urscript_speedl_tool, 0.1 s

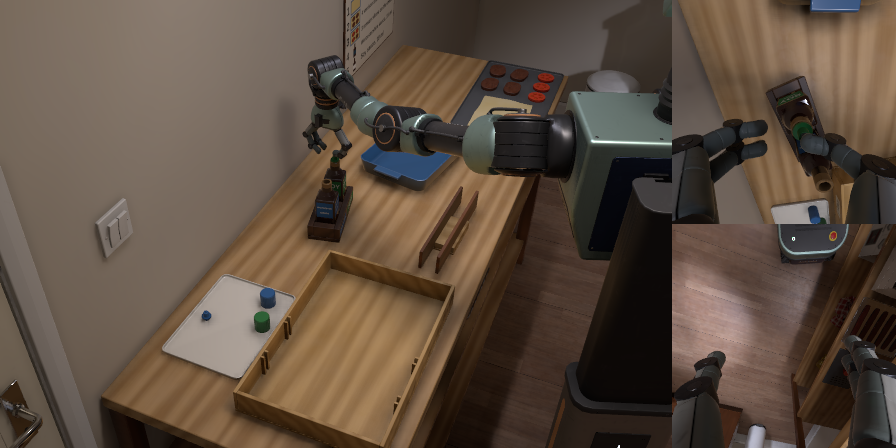R 782 1108 1533, 0 100 0, -100 0 6, 126, tips 0 -75 146, 12 74 147, -12 74 147. L -20 1064 1606, 2 100 0, 79 -1 -61, 31, tips 0 25 127, 12 -24 131, -12 -24 131. Base. Camera 1229, 0 63 78, 100 0 0

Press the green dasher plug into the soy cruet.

speedl(in_tool([0.000, -0.004, 0.001, 0.00, 0.00, 0.00]), a=5) # right
rq_move(0) # right
set_thumb([0.000, 0.000, 0.000]) # right
set_index([0.000, 0.000, 0.000]) # right
set_middle([0.000, 0.000, 0.000]) # right
speedl(in_tool([0.006, 0.005, 0.032, 0.00, 0.00, 0.00]), a=5) # left
rq_move(190) # left
set_thumb([0.000, 0.000, 0.000]) # left
set_index([0.000, 0.000, 0.000]) # left
set_middle([0.000, 0.000, 0.000]) # left
set_base([0.000, 0.000, 0.00])
